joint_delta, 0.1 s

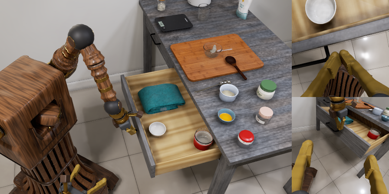R joints 133 38 20 108 41 -53 49, 435 -112 851, -3 96 -29, 100 3 -3, 100. L joints 148 -8 13 123 123 22 113, 424 200 746, 25 25 -94, 71 -71 0, 0. Torso joints 183. Camera 846 -440 1781, -33 60 -73, 88 48 0

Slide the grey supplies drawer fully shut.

R501500500501500500500500 L453451462493478435542500
